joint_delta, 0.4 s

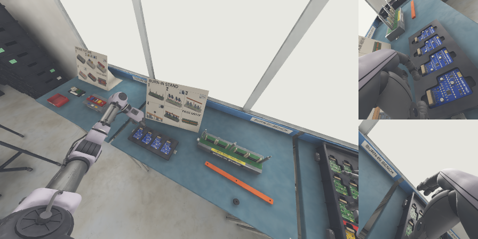R joints 24 34 110 24 -77 0, 593 -448 251, 30 -21 -93, 95 12 28, 96, tips 15 -12 123, 26 105 124, 5 106 125, -16 106 122, -40 102 103. L joints 26 46 67 79 -99 -85, 467 514 56, 0 -2 -100, -25 97 -2, 24, tips 15 -20 109, 23 -73 110, 5 -44 74, -11 -40 66, -27 -38 60. Torso joints 490. Base. Camera 222 39 744, 51 32 -80, 53 -85 0

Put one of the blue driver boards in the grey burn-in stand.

R499500500500501500500 L506475456470515462499t500500500i500500500m500500499r500500499l500500500 B500500500
